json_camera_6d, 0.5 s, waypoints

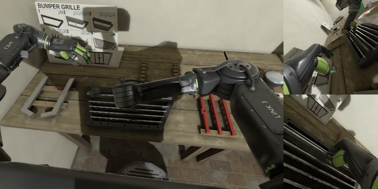R -60 8 597, -2 50 87, 5 -87 50, 0, tips 15 36 124, 23 50 125, 6 50 124, -10 43 56, -22 42 51. L -280 -154 626, 42 50 76, -91 28 31, 39, tips 15 -20 124, 24 -74 125, 7 -74 125, -10 -40 66, -22 -39 59. Base. Head 6 55. Camera 545, 0 -57 -82
{"right": {"position": [-0.060, 0.008, 0.597], "rotation": [-0.999, -0.053, 0.008, 0.050, -0.867, 0.496], "gripper": 0.000, "thumb": [0.015, 0.036, 0.124], "index": [0.023, 0.050, 0.125], "middle": [0.006, 0.050, 0.124], "ring": [-0.010, 0.043, 0.056], "little": [-0.022, 0.042, 0.051]}, "left": {"position": [-0.280, -0.154, 0.626], "rotation": [0.059, 0.817, -0.574, -0.906, 0.285, 0.313], "gripper": 0.039, "thumb": [0.015, -0.020, 0.124], "index": [0.024, -0.074, 0.125], "middle": [0.007, -0.074, 0.125], "ring": [-0.010, -0.040, 0.066], "little": [-0.022, -0.039, 0.059]}, "base": [0.000, 0.000, 0.000], "head": [0.106, 0.961]}

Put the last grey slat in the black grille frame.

{"right": {"position": [-0.060, 0.013, 0.605], "rotation": [-0.999, -0.053, 0.007, 0.049, -0.867, 0.496], "gripper": 0.000, "thumb": [0.018, 0.073, 0.104], "index": [0.018, 0.031, 0.115], "middle": [0.004, 0.034, 0.114], "ring": [-0.011, 0.043, 0.057], "little": [-0.022, 0.042, 0.051]}, "left": {"position": [-0.280, -0.154, 0.627], "rotation": [0.058, 0.822, -0.567, -0.903, 0.285, 0.322], "gripper": 0.038, "thumb": [0.015, -0.019, 0.124], "index": [0.024, -0.073, 0.126], "middle": [0.006, -0.074, 0.125], "ring": [-0.010, -0.040, 0.066], "little": [-0.021, -0.039, 0.059]}, "base": [0.000, -0.001, 0.000], "head": [0.113, 0.960]}
